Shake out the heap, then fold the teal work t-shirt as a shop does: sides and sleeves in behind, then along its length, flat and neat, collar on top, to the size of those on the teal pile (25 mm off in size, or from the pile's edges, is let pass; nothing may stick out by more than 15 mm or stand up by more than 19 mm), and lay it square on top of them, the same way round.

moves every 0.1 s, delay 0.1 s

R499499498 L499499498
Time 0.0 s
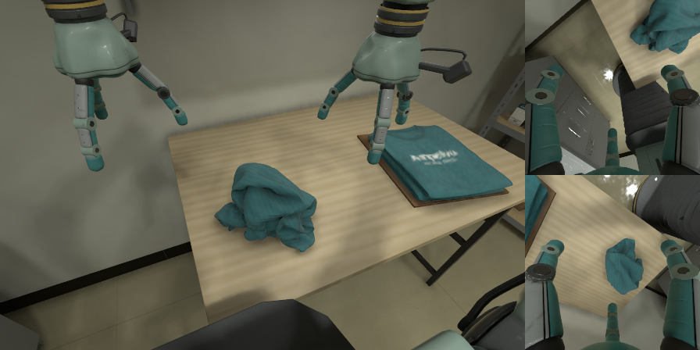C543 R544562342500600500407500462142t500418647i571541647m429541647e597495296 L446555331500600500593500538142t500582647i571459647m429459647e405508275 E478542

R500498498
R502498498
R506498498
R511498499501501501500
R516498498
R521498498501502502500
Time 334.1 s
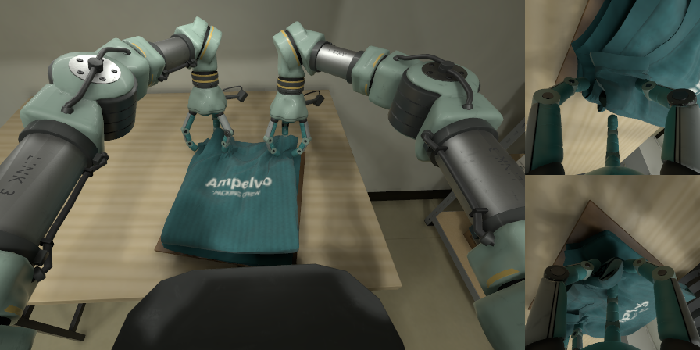C551 R514617364498597474499474403036t500472646i522513646m478513646e560555324 L465617370497597474581487443075t500545646i539478647m461478647e443550319 E497550

R500498501502500500500 L500499499502500500500
R500498500502500500500 L500498499502500500500
R500498500 L500498499502500500500
R500498500502500500500 L500498498502500500500
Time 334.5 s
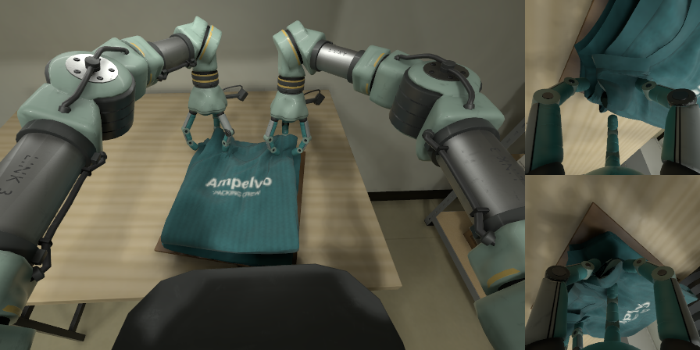C551 R514617364499597476499476403037t500472646i522513646m477513646e560554324 L465617371498597476581488443075t500545646i539478647m461478647e443549319 E497550

R500498500 L500498498502500500500
hold
hold
hold
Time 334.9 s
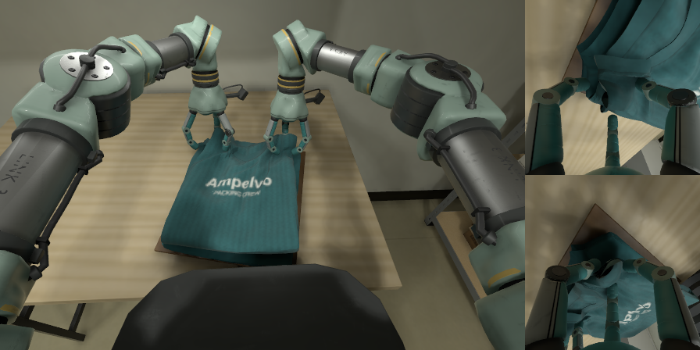C551 R514617365499597477499477403037t500472646i522513646m477513646e561554324 L466617371498597477581489443075t500545647i539478647m461478647e441549319 E497550

hold
R501499499501500500500t500498500i503502501m498501501
Rt500489501i511506502m490506502 L500498498501500500500
R500498500502500500500t500479501i520512501m481511501 L500498498502500500500
Rt500478500i521512500m480512500 L500498499
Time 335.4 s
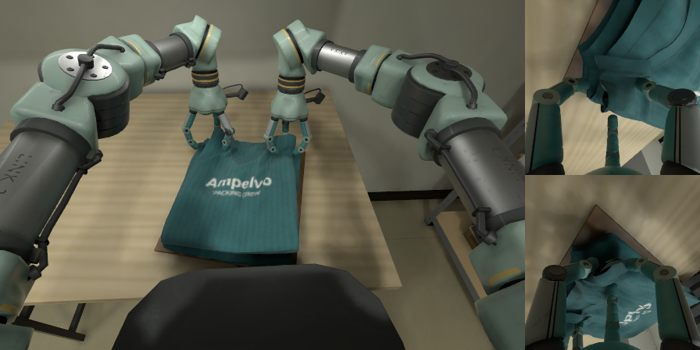C551 R514617365499598478499478402058t500461647i531518648m468518648e561554324 L466617372498598478581489443075t500545646i539478647m461478647e441549319 E497550

R500497500502500500500 L499498498502500500500
R500497500502500499500 L499498499502500500500
R501497500503500499500 L500497499503500499500
hold
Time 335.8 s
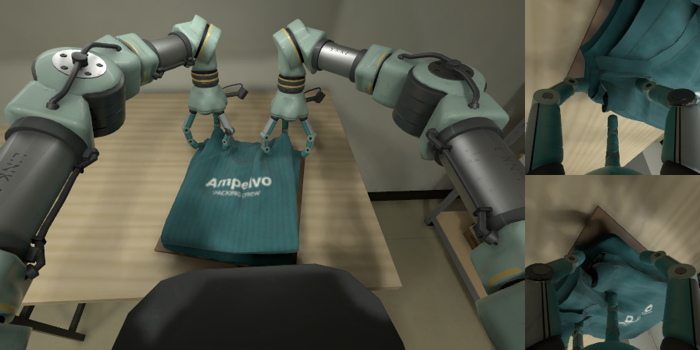C551 R514616366499598480499480402088t500447647i545526647m455526647e561554324 L466616372498598480581490442075t500545647i539478647m461478647e440548319 E497550

R501498500503500500500 L500497499503500499500
R500497500
R500497500502500500500 L500497499503500500500
R500498500502500500500 L500497499
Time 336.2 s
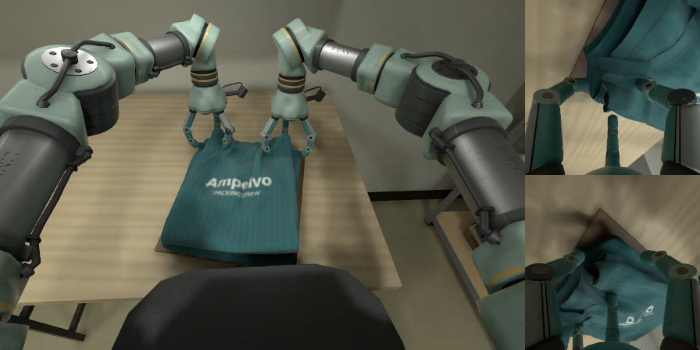C551 R515616366499598483499483402089t500447647i546527647m455526647e562554323 L466616373498598483581491442075t500545647i539478647m461478647e438547319 E497550

R500498500502500500500 L500497499502500500500
R500498500503500500500 L499498499502500500500
R500498500 L500498499502500500500
R501497500502500500500e498504500 L500497499502500500500
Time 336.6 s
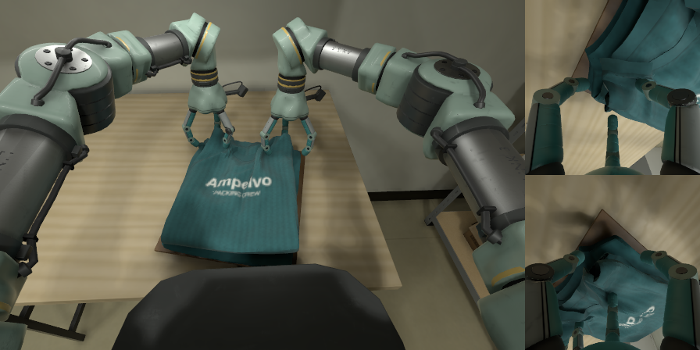C551 R515616367499599485499485401089t500447647i546527647m455527647e563554323 L466616373498599485581493442075t500545647i539478647m461478647e436547318 E497550

R501493500503500500500 L500493499503500500500
R501488500504500500500 L499488499505500499500
R500483500506500500500 L500483499506500499500
R500479500507500500500 L500480499507500499500
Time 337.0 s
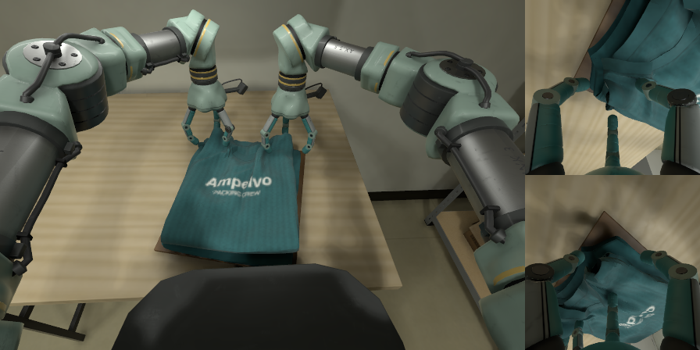C551 R515613367499599489499489401089t500447647i546527647m455527647e565553323 L466613374499599489581494441075t500545647i539478647m461478647e433544318 E497550

R500478498507500500500 L500478498507499499500
R500477498507500500500 L500477498507500499500
R500476498 L500476497
R500475497504500499500 L500475497504500500500
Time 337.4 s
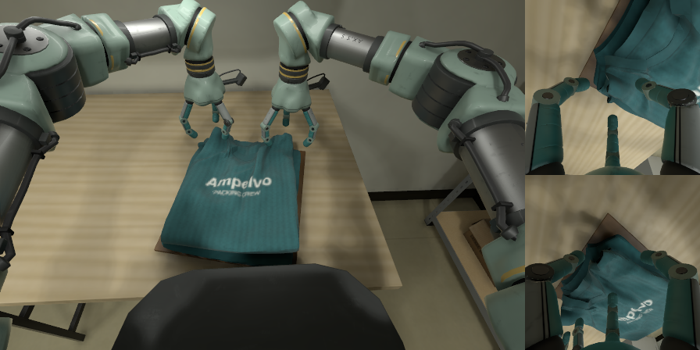C551 R515607368499600496499496400090t500447647i546527647m455527647e568549323 L466606374500600496581498441075t500545647i539478647m461478647e428539317 E497550

R500475496 L499475496
R500475494502500500500 L499475495502500500500
R499477493502500500500 L499477493502500500500
R499478493 L499478492
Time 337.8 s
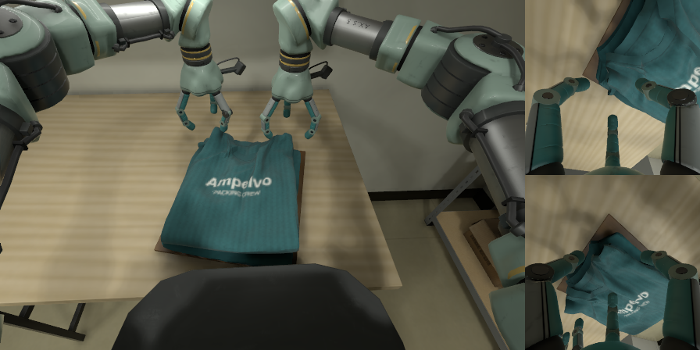C551 R515600367500600498499498400090t500447647i546527647m455527647e569545322 L466600373500600498581499441075t500545647i539478647m461478647e427536316 E497550

R499479492 L499480492
R499481493501500500500 L499481492501500500500
R500486494
L500492495
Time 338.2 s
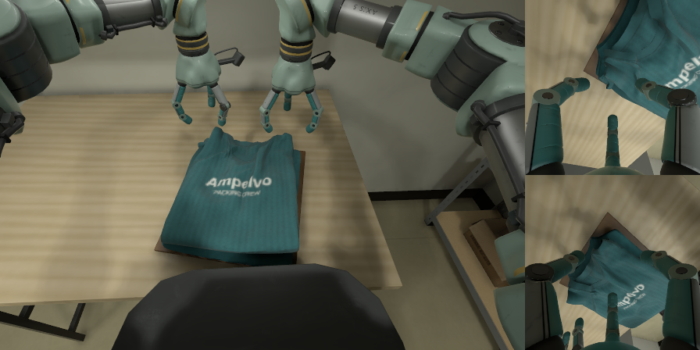C551 R514594365500600500499500400090t500447647i546527647m455527647e570541322 L466594371500600500581500441075t500546647i539478647m461478647e424531314 E497550

hold
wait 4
L500498499
L500498500
hold
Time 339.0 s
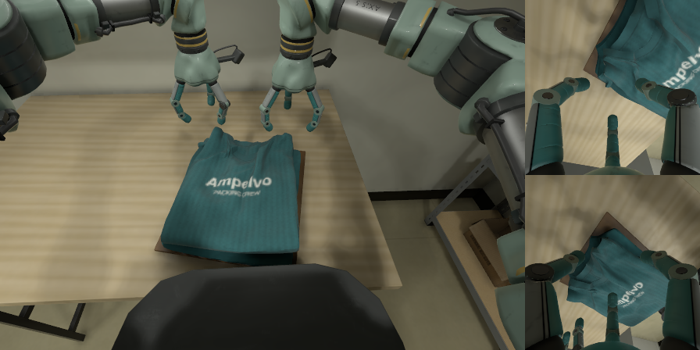C551 R514593365500600500499500400090t500447647i546527647m455527647e570540321 L466593371500600500581500441075t500545647i539478647m461478647e424530314 E497550

hold
hold
hold
R497502498t500508500i493496500m507496500 L502502496t500492500i493504500m508504500
R494505497t500512500i490494500m510494500 L505505494t500488500i489506500m511506500
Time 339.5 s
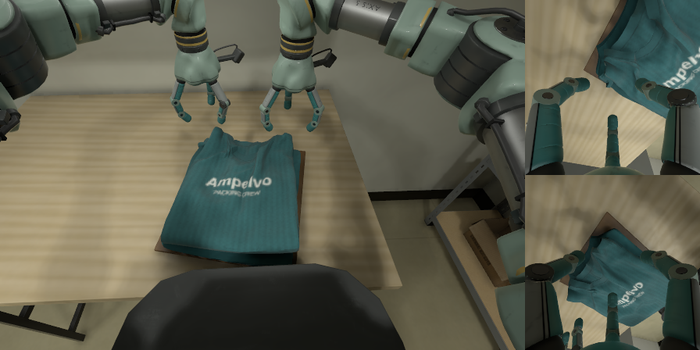C551 R514593365500600500499500400087t500449647i545526647m456526647e570540321 L466593371500600500581500441072t500544647i538478647m462478647e424530314 E497550

R491508496t500512500i490494500m510494500 L507508492t500488500i489506500m511506500
R489509495t500512500i490494500m510494500 L509509491t500496499i495503499m505503499
R489511495t500512500i489494500m511494500 L509511491t500485496i482510494m519511493
R489512495t500505499i494497499m506496499 L509512491t500496499i495503498m505503498
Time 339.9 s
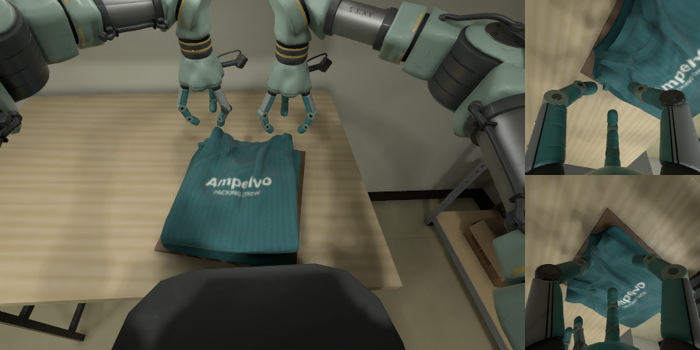C551 R511596364500600500499500400056t500465647i532518647m469518647e568542322 L468596369500600500581500441043t500531645i526485645m475486645e424532314 E497550

R490513495t500516495i480489493m520488493 L508513491t500485496i482510493m518510493
R490513496t500503499i496498499m503498499 L508514491t500505502i506496503m493496503
R491514496t500513496i485491494m515491494 L507514492
R492515496t500494502i506503503m493504503 L507515493
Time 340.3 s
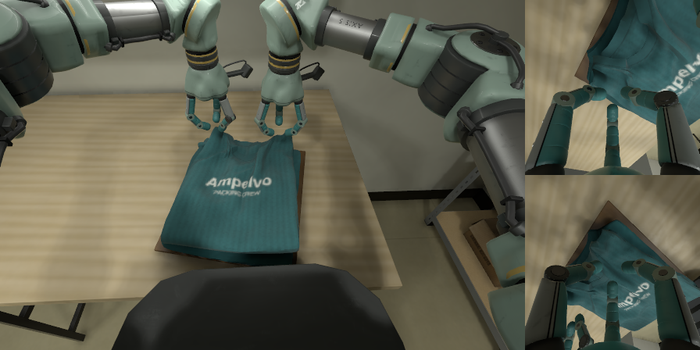C551 R508601363500600500499500400031t500475644i520512644m480511644e567545323 L471601367500600500581500441036t500528646i522487645m479488645e424534315 E497550

R493516497 L505516495
R495516497t500492503i509505504 L504517496
R496517498 L502517497
R498517498 L501517498
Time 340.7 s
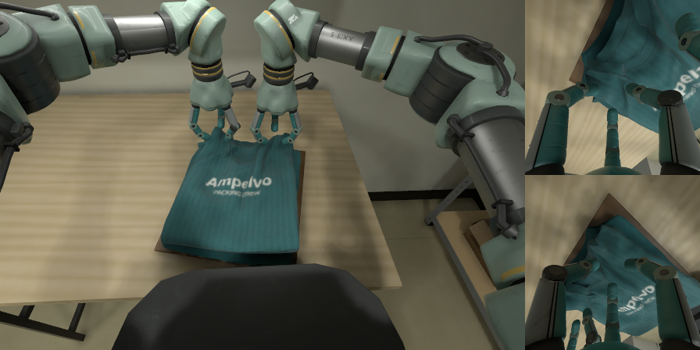C551 R507606363500600500499500400044t500469646i526515647m474515646e565549323 L472606366500600500581500441044t500531646i526485646m474485646e424537315 E497550

R498517499 L500517498
R499517500 L500517499
R499516500 L500516500
R500516500 L500516501
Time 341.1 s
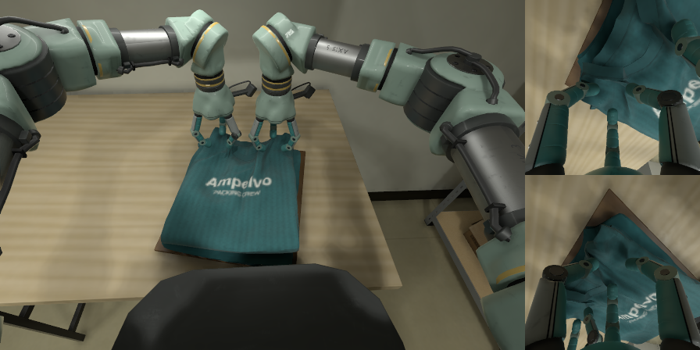C551 R506611363500600500499500400045t500469647i526515647m474515646e565552323 L472611366500600500581500441044t500531646i526485646m474485646e424540316 E497550

R500515500 L499515501
R501514500 L498514501
R502513500e497515500 L497513501
R503512499 L496511501
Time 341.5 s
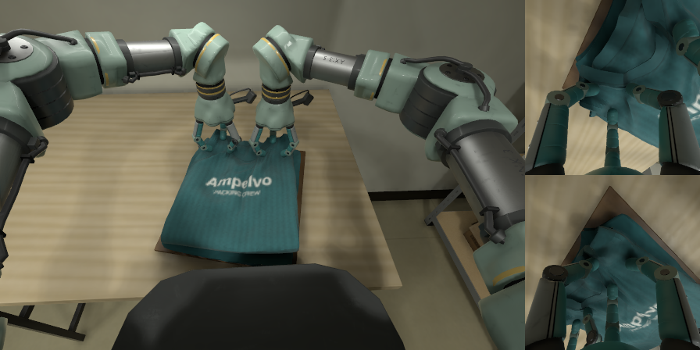C551 R506616363500600500499500400045t500469647i526515647m474515646e565556323 L472616367500600500581500441044t500531646i526485646m474485646e424544316 E497550

R505508499 L495508501
R506505499 L494504501
R507502499i501500500 L493502501m499499501
R508502498 L493501501
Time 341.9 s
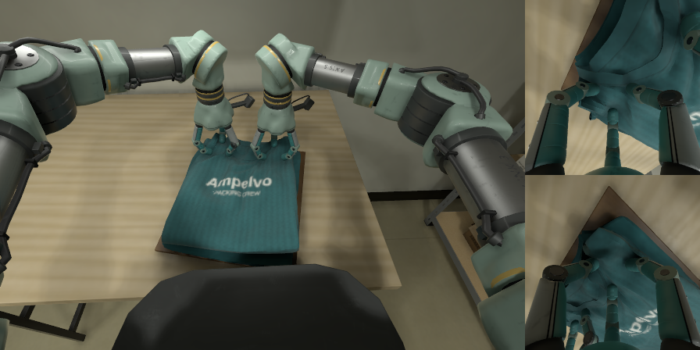C551 R507619363499600500499500400045t500469647i525515646m472515647e566559323 L470619368500600500581500441044t500531646i526485646m475486646e424545317 E497550

R509502498m502500500 L493501501i501500500
R509502498m503500500 L493500501m498497501
R509502498i503500500 L492500501t500499500m497496501
R509502498m504501500 L492500501i500499501m497496502
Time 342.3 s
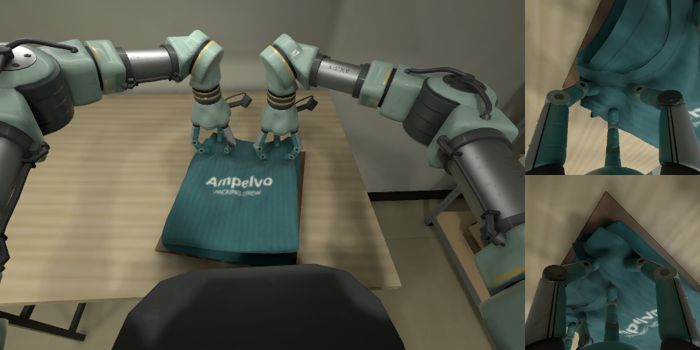C551 R509619363499600500499500400045t500469647i525515646m471515647e568559323 L468619369500600500581500441044t500531646i527486646m475487646e423545317 E497550

R509502498t500501500m505501500 L492500501m497496502
R508501498i503501501 L492500501i500498501m497496502
Ri503501501m506501500 Lt500498500i499498500m497495501
hold
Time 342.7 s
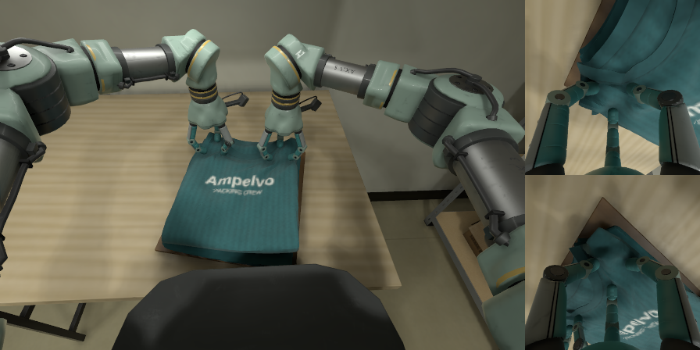C551 R511619363499600500499500400045t500470647i526515646m472515647e569559323 L467619369500600500581500441045t500531647i527485647m474486647e422545316 E497550

R503501499i502501501 L497501500m497495501
Rt500499500 Lm497495501
Rm506501499
Lm497495501
Lt500498500
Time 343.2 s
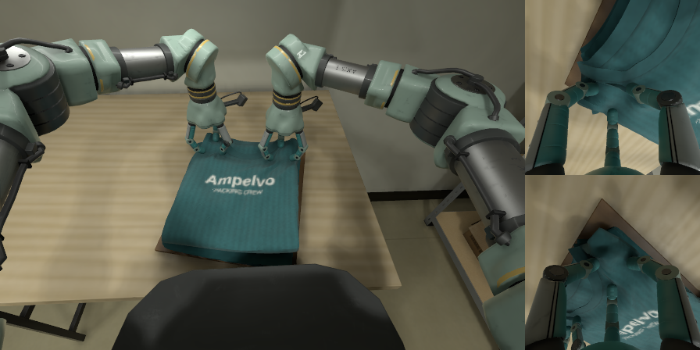C551 R511619363499600500499500400046t500470646i528516647m473515647e570559323 L466619369500600500581500441045t500531647i526484647m474485646e421545316 E497550

Ri500500501m505500499
Ri499500500 Li500500499
Lm497496501
R502496499 L498496499
R502491499 L498491499t500498499
R502485499 L498484499
R501480498m502500500 L498480499t500498499m497497501
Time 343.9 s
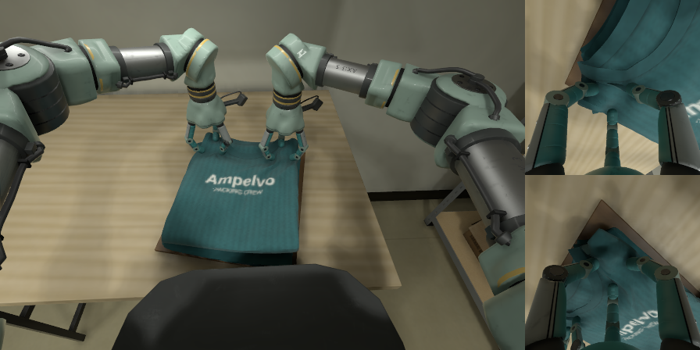C551 R512618363499600500499500400044t500470646i527516647m476515646e570558322 L466618369500600500581500441046t500530647i526484646m473484647e421545316 E497550

R501476497 L499476498i500500501m500500501
R500474497m497500500 L499475497t500501500m502503499
R500474495m496500500 L500474495
R499475494 L500474493
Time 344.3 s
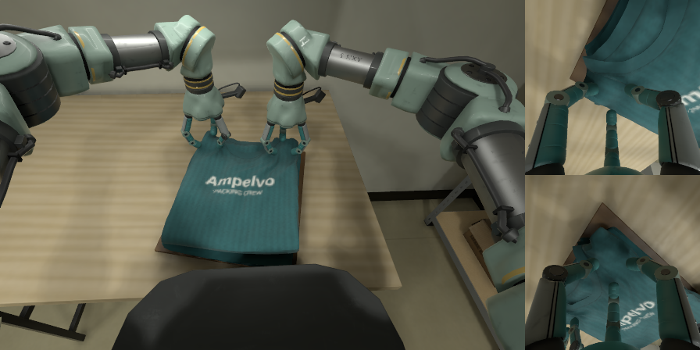C551 R512612362500600500499500400043t500469646i527516647m477515646e571554322 L466612369500600500581500441046t500529646i527484647m471482648e421541315 E497550

R499476492 L500475491e497490497
R499477491 L499476490m501501500
R499478490 L499479489
R499481490 L499481489
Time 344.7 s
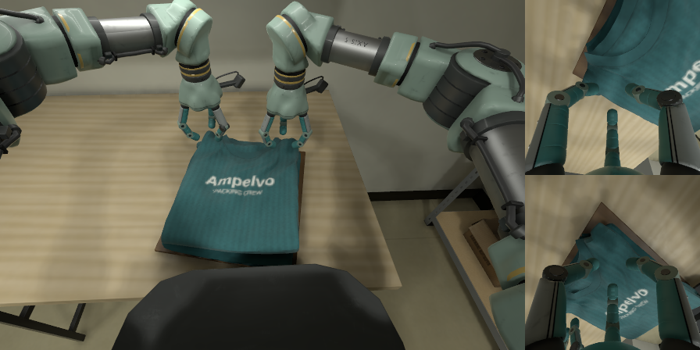C551 R512604360500600500499500400045t500469646i527516647m474516646e572548322 L465604367500600500581500441045t500530646i526484647m473484646e418536314 E497550

R499486492 L500486491
R500491494
hold
hold
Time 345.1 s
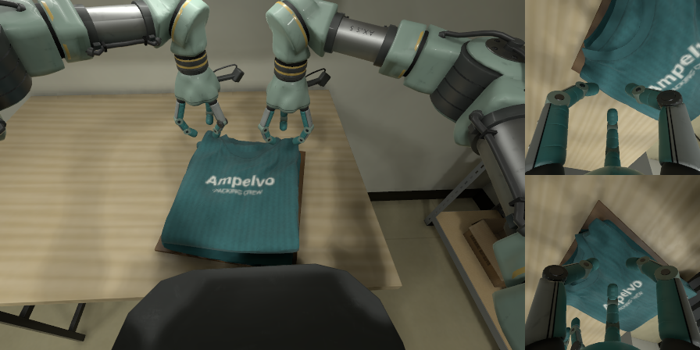C551 R512600359500600500499500400045t500469646i527516647m474516646e572546322 L465600365500600500581500441045t500530646i526484647m474485646e417534313 E497550

hold
R498499494 L499498490
R496499489 L499498481
R495499485 L498498473
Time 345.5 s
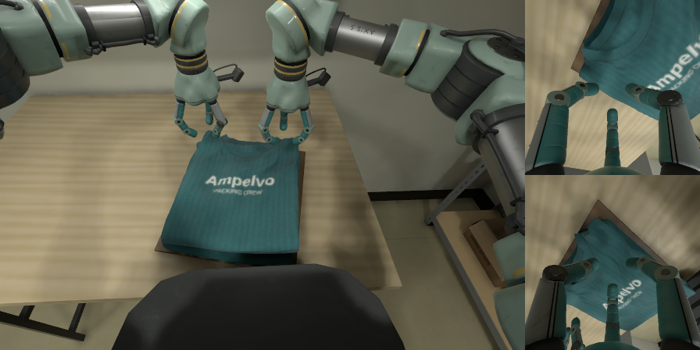C551 R511600357500600500499500400045t500469646i527516647m474516646e572546322 L465600363500600500581500441045t500530646i526484647m474485646e416533312 E497550

R494500483 L498499468
R494500482 L497500466
R494501481 L498500464
R494502481 L497500463
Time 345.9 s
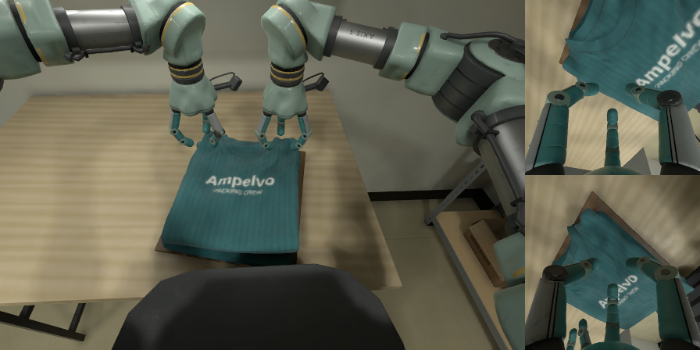C551 R510600353500600500499500400045t500469646i527516647m474516646e573546322 L465600355500600500581500441045t500530646i526484647m474485646e411532311 E497550

R494502480 L498500462
R494503480 L497501461
R494503480 L498501460
R494504481 L498501460
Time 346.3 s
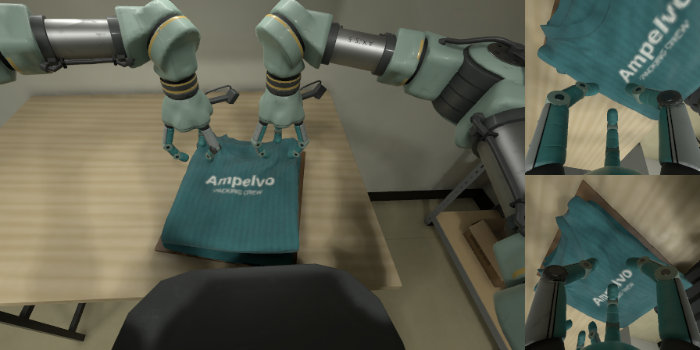C551 R507601347500600500499500400045t500469646i527516647m474516646e573548322 L464600342500600500581500441045t500530646i526484647m474485646e403532307 E497550

R495505481 L498502460
R495508481 L498502461
R495511481 L497503461
R495513482 L498505461
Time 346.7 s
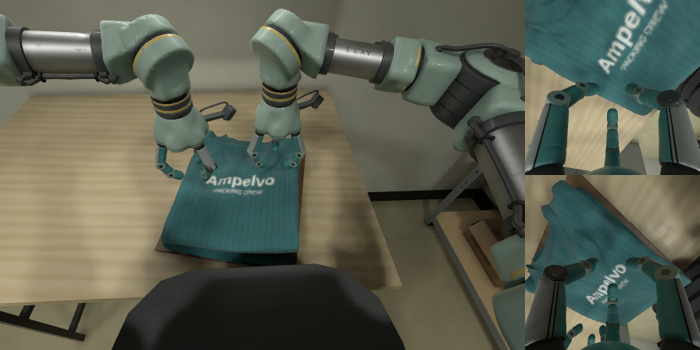C551 R506604341500600500499500400045t500469646i527516647m474516646e573550322 L463601330500600500581500441045t500530646i526484647m474485646e398532304 E497550

R495515484 L498507461
R496516487 L498511462
R497517490 L498515464
R498517493 L498519469
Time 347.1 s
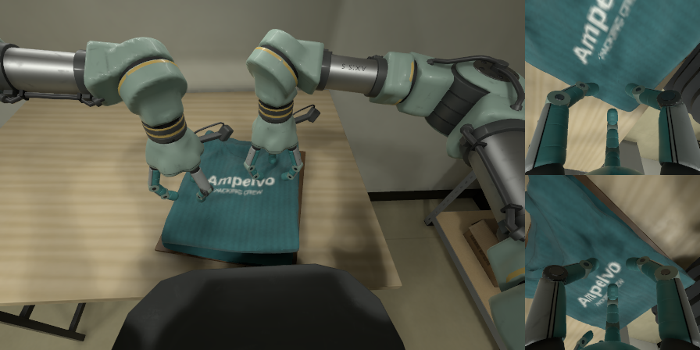C551 R504609337500600500499500400045t500469646i527516647m474516646e573554322 L462604319500600500581500441045t500530646i526484647m474485646e395534303 E497550

R499516496 L499522475
R500516497 L499525483
R500516498 L500526488
R500516498 L500528493
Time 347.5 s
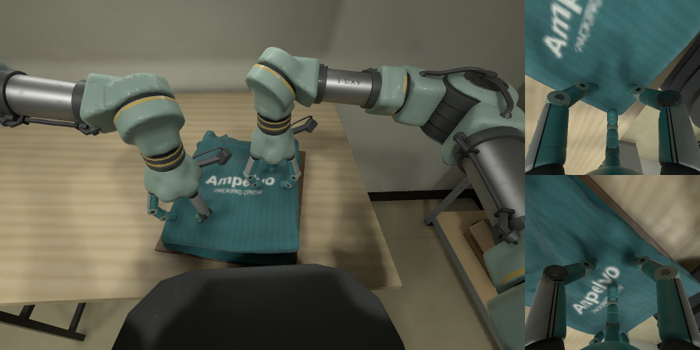C551 R504613337500600500499500400045t500469646i527516647m474516646e573557322 L462611313500600500581500441045t500530646i526484647m474485646e394538303 E497550

R500515498 L500526495
R500510499 L500519497
L500511498
hold
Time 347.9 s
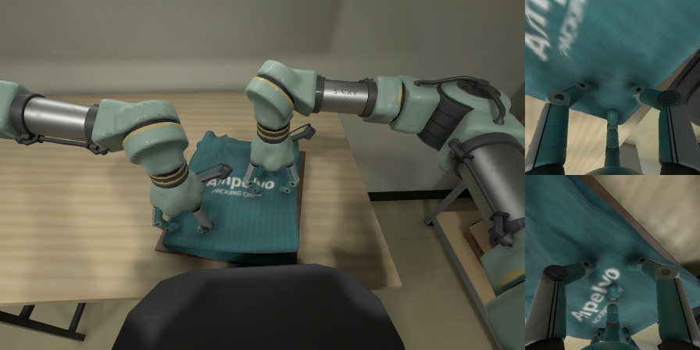C551 R504618336500600500499500400045t500470646i526515647m474515646e573560322 L461618312500600500581500441044t500530646i526484647m474485646e394544304 E497550

Rm499500501 Lt500501501i500501500
hold
Lm499500501
Lt500502501
Li500501500
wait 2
R501494498m499499501 L500497499
R501486498 L501491499
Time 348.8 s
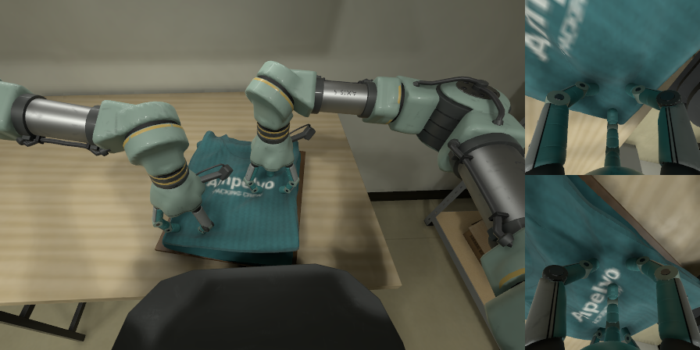C550 R504618337500600500499500400044t500470646i526515647m474515647e573560322 L461618312500600500581500441044t500530647i526485647m474485647e394544304 E497550

R501480497 L501486499m499499501
R501477496t500500501m499500500 L501482500t500502500
R502478493m500500499 L501480500m499499500
R502480491t500501500 L501480501t500500499m500500499
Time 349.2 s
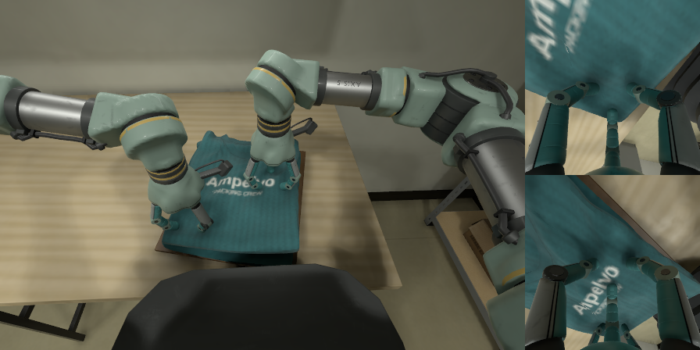C551 R504613336500600500499500400045t500469647i527515647m473515647e573557322 L462615312500600500581500441046t500532647i526485647m473484647e394542303 E497550

R503483486t500500499 L502482502i500499500
R503486481m500501500e504499499 L503485504t500499500
R504488474 L504488508t500499500
R504490469 L506489512
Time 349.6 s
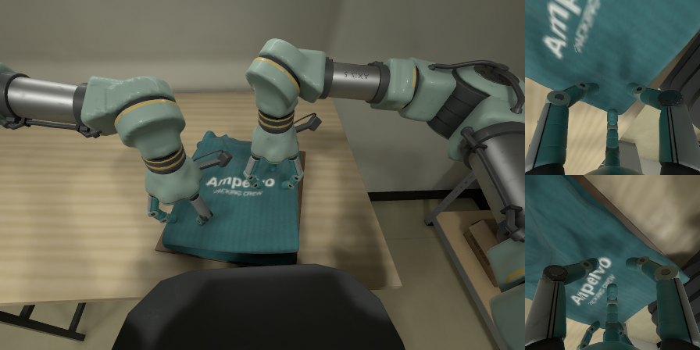C551 R505608331500600500499500400045t500469646i527515647m474515647e574555322 L462610313500600500581500441045t500531647i526485647m473485646e394538303 E497550

R504492466 L508491516
R504495465 L510493519
R504498465 L510496521
R504501465 L510499521
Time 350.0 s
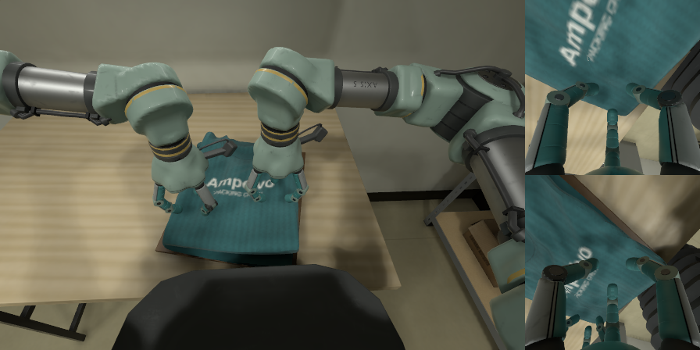C551 R506607321500600500499500400045t500469646i527515647m474515647e575556321 L465608319500600500581500441045t500531646i526485647m473485646e397537305 E497550

R504504465 L510502521
R503506465 L510505520
R502508468 L508508518
R502509473 L506509514
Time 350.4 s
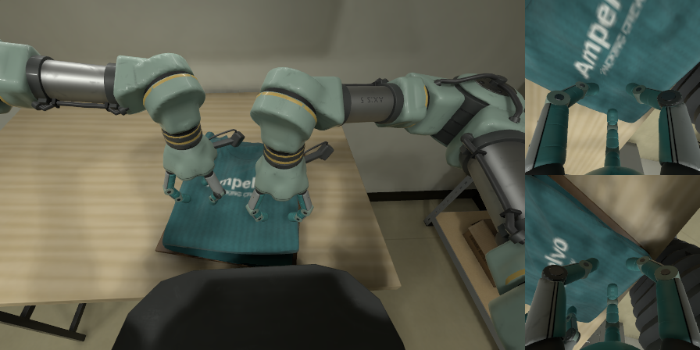C551 R507608310500600500499500400045t500469646i527515647m474515647e575559321 L467610325500600499581500441045t500531646i526485647m473485646e401538307 E497550

R502511479 L504511509
R501513485 L503512505
R501516489 L503514502
R500519492 L502515501
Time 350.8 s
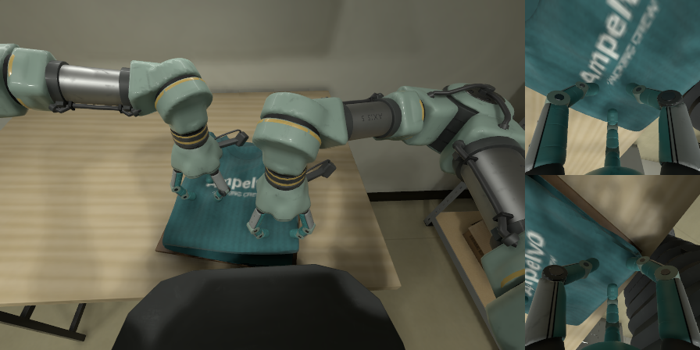C551 R507612305500600500499500400045t500469646i527515647m474515647e574563321 L469614328500600500581500441045t500531646i526485647m473485646e403540309 E497550

R500522494 L501516500
R500522496 L500516499
R501516497 L500511499
R501509498 L500506499
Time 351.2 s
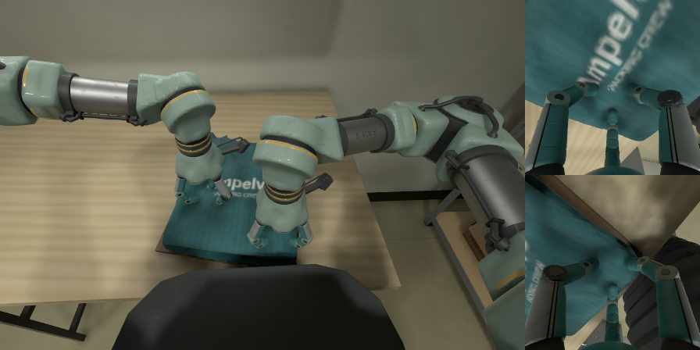C551 R507618304500600500499500400045t500469646i527515647m474515647e574566321 L469618328500600500581500441045t500531646i526485647m473485646e403543309 E497550

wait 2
Rt500500501
Lm500501501
hold
Li501500500m499501501
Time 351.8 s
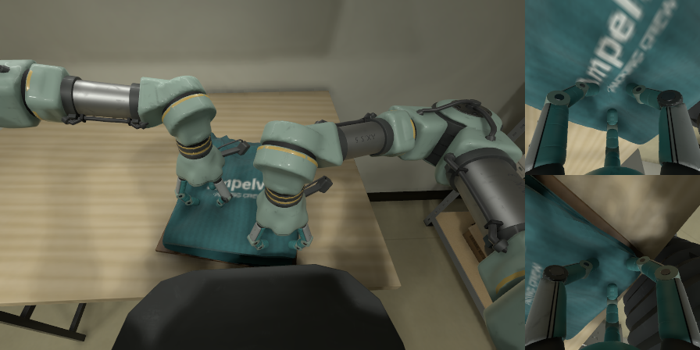C550 R507619304500600500499500400045t500470647i527515647m474515647e574568321 L469619329500600500581500441045t500531647i526485647m474485647e403544310 E497550

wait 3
Rm500502501 Lt500500501
Li501500501
hold
hold
Rt500500499
hold
Ri499500500 Lt500500499
R500500499t500495500i504503500m495505500 L500499499t500504499i504498500m495498500
R500493499t500484500i514508500m486510500 L500491499t500514499i513492500m486493500
R500484500t500473499i524514499m475516499 L500483499t500525499i523487499m476487499
R501476500t500473499i525514499m474516499 L500474499t500527498i525485498m474486498
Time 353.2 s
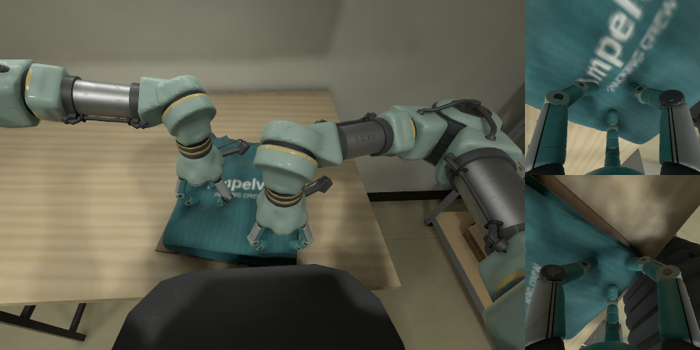C551 R507619304500600500499500400053t500464646i529517646m471517646e574567321 L469619329500600500581500441053t500535646i530483647m471483646e403543310 E497550

R501470500t500483499i514508499m480512497 L499470499t500516499i514492499m479488498
R501469501t500500501i501501500m497501500 L499469499t500501501i502499500m496497500
R501469503t500507501i496497501m506495501 L497469501t500494502i496502501m505502501
R503469506t500507501i495497501 L496470505m508504501
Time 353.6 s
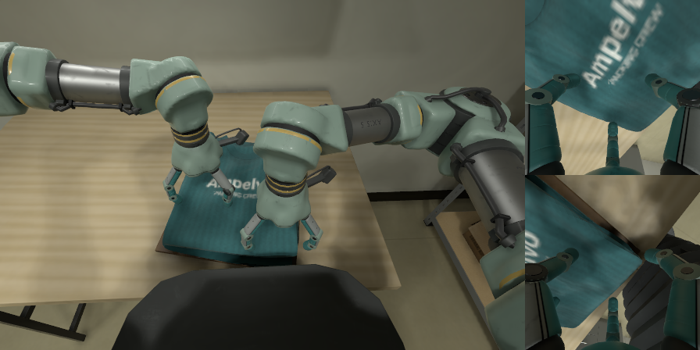C551 R507612304500600500499500400105t500440645i551529646m446533645e574562321 L468611329500600500581500441104t500559645i550471646m445469645e403538308 E497550

R505470510m505496501 L493470509i497502500
R508471515 L490471514t500499500m503502500
R511472519 L487472518
R513473523 L484474522
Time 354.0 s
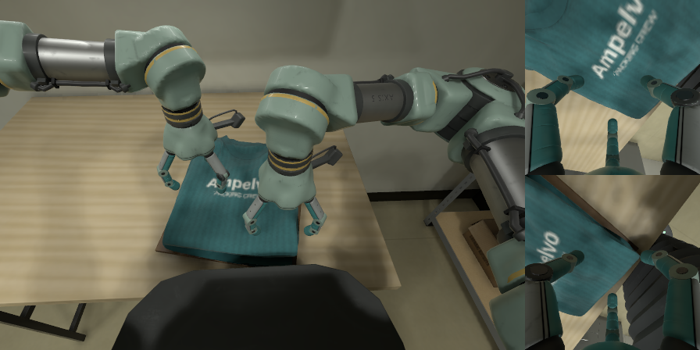C551 R508602308500600500499500400091t500446646i546526647m453527647e577553321 L466601332500600500581500441091t500553647i546473646m453473646e401531306 E497550

R515475526 L482476525
R515478528 L480479527
R516481529 L480481528
R516484529 L480484528
